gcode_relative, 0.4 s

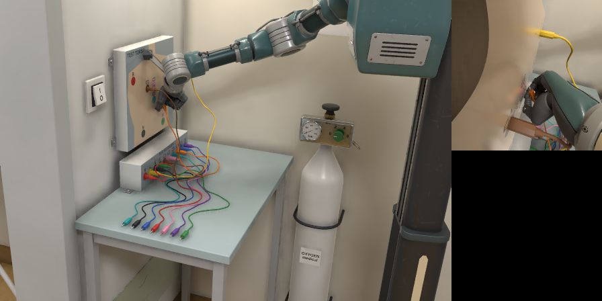R 616 -449 186, 49 -12 -87, -24 -97 0, 0, tips 15 41 105, 20 49 107, 7 45 62, -10 43 56, -22 42 51. Base. Camera 222 1074 656, 11 -93 -36, -99 -13 4

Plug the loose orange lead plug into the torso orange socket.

G91 G1 X1.5 Y-2.5 Z-2.5
M100 (thumb) -0.5 -1.1 2.0
M100 (index) -0.5 2.1 2.6
M100 (middle) 0.0 0.2 1.3
M100 (ring) -0.1 -1.2 1.3
M100 (little) 0.7 -1.0 1.0
